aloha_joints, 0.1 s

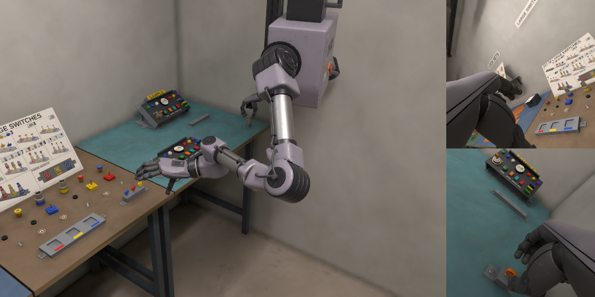R joints -30 51 91 30 -22 28, 346 -580 67, 6 -2 -100, 98 -19 6, 28, tips 15 25 124, 22 69 126, 5 68 125, -11 40 66, -27 38 60. L joints -38 49 136 141 53 -96, 378 373 227, 60 22 -77, -72 -26 -64, 96, tips 15 12 123, 26 -105 124, 5 -106 125, -16 -106 122, -40 -102 103. Torso joints 605. Base. Camera -217 1328 981, 30 -82 -49, -94 -35 1
[-0.665, 0.856, 2.382, 2.454, 0.931, -1.677, 1.00, 0.015, 0.012, 0.123, 0.026, -0.105, 0.124, 0.005, -0.106, 0.125, -0.016, -0.106, 0.122, -0.040, -0.102, 0.103, -0.521, 0.893, 1.581, 0.520, -0.387, 0.494, 0.30, 0.015, 0.025, 0.124, 0.022, 0.069, 0.126, 0.005, 0.068, 0.125, -0.011, 0.040, 0.066, -0.027, 0.038, 0.060, 0.605, 0.000, 0.000, 0.000]

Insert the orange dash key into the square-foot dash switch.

[-0.665, 0.856, 2.382, 2.454, 0.931, -1.677, 1.00, 0.015, 0.012, 0.123, 0.026, -0.105, 0.124, 0.005, -0.106, 0.125, -0.016, -0.106, 0.122, -0.040, -0.102, 0.103, -0.482, 0.852, 1.547, 0.575, -0.389, 0.381, 0.29, 0.015, 0.025, 0.125, 0.022, 0.067, 0.126, 0.005, 0.067, 0.125, -0.011, 0.040, 0.067, -0.027, 0.038, 0.060, 0.605, 0.000, 0.000, 0.000]
